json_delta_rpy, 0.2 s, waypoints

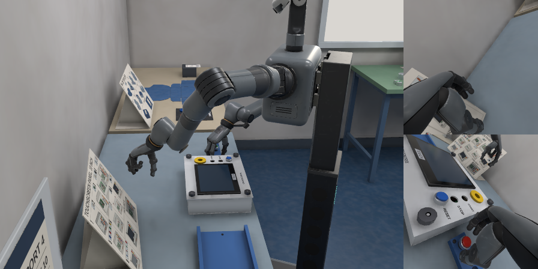R 364 -85 52, 1 0 -100, 57 82 1, 44, tips 17 17 124, 26 77 125, 6 77 124, -13 40 67. L 521 329 152, -1 0 -100, -100 0 1, 57, tips 16 -10 124, 27 -83 125, 6 -83 125, -13 -40 66. Base. Camera -180 1557 928, 32 -85 -41, -93 -36 1

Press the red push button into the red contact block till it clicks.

{"right": {"position": {"x": -0.1, "y": -0.6, "z": -10.9}, "rotation": {"roll": -0.4, "pitch": 0.1, "yaw": -0.5}, "grip": 0.26, "thumb": {"thumb_x": 0.0, "thumb_y": 11.3, "thumb_z": 0.0}, "index": {"index_x": -1.0, "index_y": -10.7, "index_z": 0.0}, "middle": {"middle_x": 0.0, "middle_y": -10.1, "middle_z": 0.0}, "ring": {"ring_x": -0.1, "ring_y": 0.0, "ring_z": -0.6}}, "left": {"position": {"x": 0.0, "y": -0.1, "z": 0.0}, "thumb": {"thumb_x": 0.0, "thumb_y": -0.1, "thumb_z": 0.0}, "index": {"index_x": -0.4, "index_y": -0.6, "index_z": 0.0}, "middle": {"middle_x": 0.0, "middle_y": -0.5, "middle_z": 0.0}, "ring": {"ring_x": -0.1, "ring_y": -0.1, "ring_z": -0.1}}}
